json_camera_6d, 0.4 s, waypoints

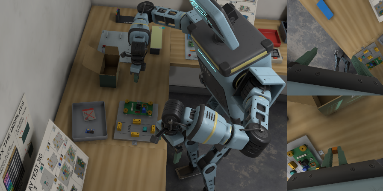R -39 -91 1974, -6 70 71, 24 -68 69, 17. L 90 205 1388, -5 70 71, -53 -62 58, 110. Base. Camera 1430, 5 -70 -71
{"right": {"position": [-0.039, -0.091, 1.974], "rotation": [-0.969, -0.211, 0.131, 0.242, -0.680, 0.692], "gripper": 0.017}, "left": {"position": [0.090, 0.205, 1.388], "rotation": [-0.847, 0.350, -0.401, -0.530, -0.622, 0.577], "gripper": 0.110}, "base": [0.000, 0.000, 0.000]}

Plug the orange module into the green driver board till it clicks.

{"right": {"position": [-0.004, -0.007, 1.898], "rotation": [-0.993, -0.115, 0.037, 0.108, -0.698, 0.708], "gripper": 0.000}, "left": {"position": [0.090, 0.205, 1.388], "rotation": [-0.847, 0.350, -0.400, -0.530, -0.622, 0.576], "gripper": 0.110}, "base": [0.000, 0.000, 0.000]}
